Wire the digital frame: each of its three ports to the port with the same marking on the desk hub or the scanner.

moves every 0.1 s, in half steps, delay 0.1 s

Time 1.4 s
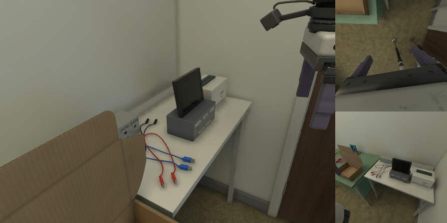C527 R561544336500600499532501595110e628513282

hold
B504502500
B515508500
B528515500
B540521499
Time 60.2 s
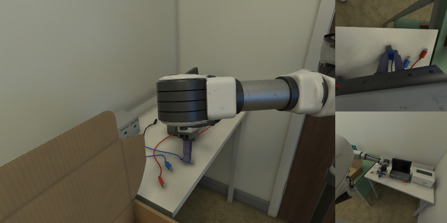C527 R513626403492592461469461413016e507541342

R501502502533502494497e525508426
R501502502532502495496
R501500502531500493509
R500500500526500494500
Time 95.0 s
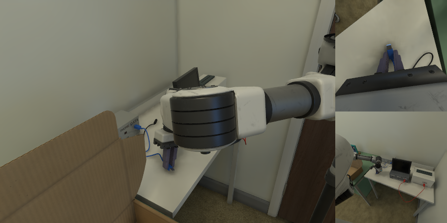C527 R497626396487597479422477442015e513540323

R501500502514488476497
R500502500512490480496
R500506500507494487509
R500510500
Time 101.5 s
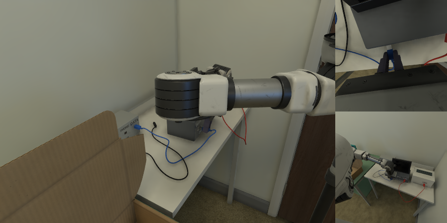C527 R535618437485599509549499587014e505542352

R495502507498502501500
R491500508
R470500517
R455500524
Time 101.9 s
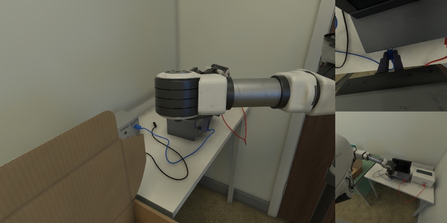C527 R533618439485599508550500587014e505542353

R471500515
R488500507
R503500500
hold
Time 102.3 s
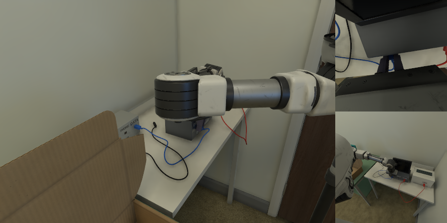C527 R530618441486599508550500586014e505543353

hold
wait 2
R497500503500502500500
R491500505500504500500
hold
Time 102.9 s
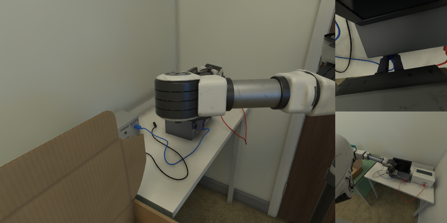C527 R529618441486599508551500586014e505543353

hold
R497500503
R500500500
R502500499e500496497
R503500500e500494500
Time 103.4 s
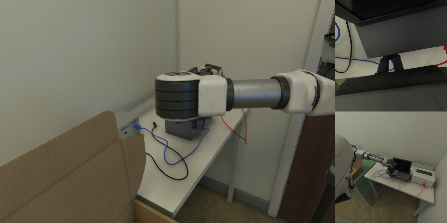C527 R529618441486599508552500585014e505543353

Re500496503
hold
hold
hold
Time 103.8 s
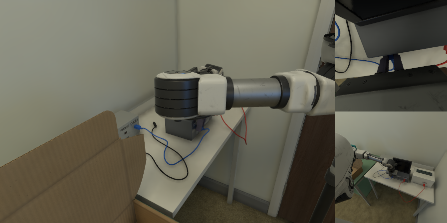C527 R529618441485599509552500586014e505542353

R503500497502502499513
hold
hold
hold
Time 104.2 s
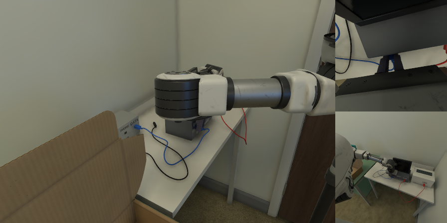C527 R529618441485598510552499585014e505543352

hold
R500500500
R500496500
R502482499
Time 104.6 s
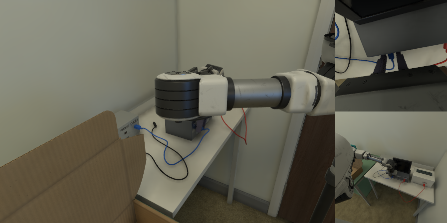C527 R530618440486599510552499585027e505543352

R503466497
R507458497
R511462494
R511470494e503476497
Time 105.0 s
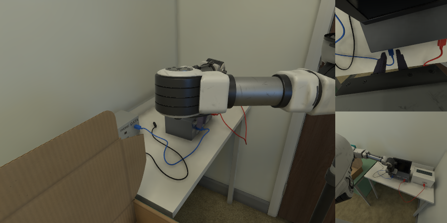C527 R531612440486599510552499585027e505540351

R509476495e504478502
R505484496e503490500
R503490497
hold
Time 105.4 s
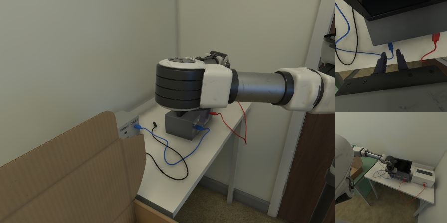C527 R533606439486599509552500585027e506536351

hold
R500500500
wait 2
R473490463497508497500
R444478427496518495503
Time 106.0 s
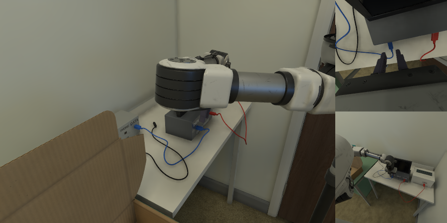C527 R533606439486599510552499585027e506536351

R431474414496520495500e531490385
R430478426496522495500e533490404
R425486452496524495500e525494439
R421490479497526497500
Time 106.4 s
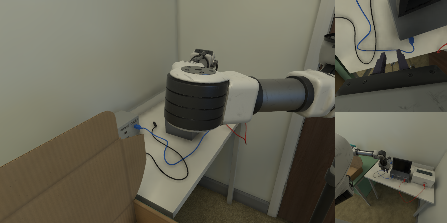C527 R519601423490599509564500577030e511534328

R416496511496530498500
R412502538496532498500
R409508556496534498500e473516565
R409510563496534498500e473512578
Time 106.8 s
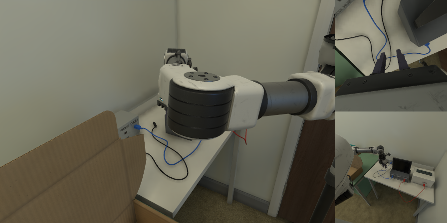C527 R501600424494600508579500561030e511537329

R420514570496534498500e475514587
R435520576496534498500e479518594
R455528585497526500500e484520598
R473534591497518500500e491520600
